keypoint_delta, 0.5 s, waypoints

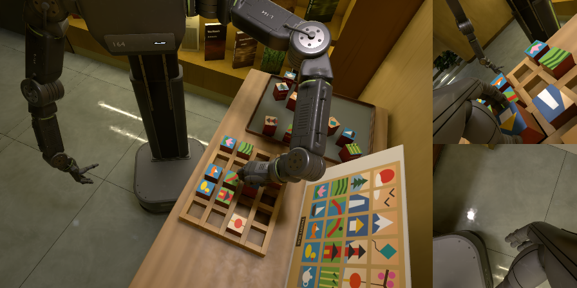R -522 1059 577, 63 61 49, -39 78 -48, 81, tips 13 -10 103, 18 89 104, 3 90 105, -11 90 102, -24 88 86. L 137 657 347, 0 100 0, 92 0 -40, 39, tips 12 -13 104, 20 -65 105, 5 -65 105, -9 -36 47, -18 -36 42. Base. Camera 1608, 4 81 59, 100 -4 0

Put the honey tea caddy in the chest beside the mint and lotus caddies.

R501500500499499500499499500t500500500i500500500r500500500 L499511500488500505514500493t502481496i499509498m500511497r500500500l500500500 B500500500
